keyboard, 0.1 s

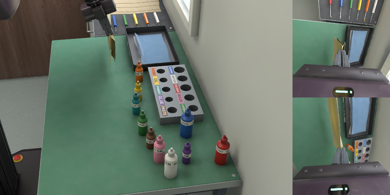R -134 635 1183, 31 95 4, 94 -31 13, 2. L -161 634 1382, 30 95 4, 94 -31 13, 2. Base. Camera 1610, 0 62 79, 100 1 0

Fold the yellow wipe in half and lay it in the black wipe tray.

-
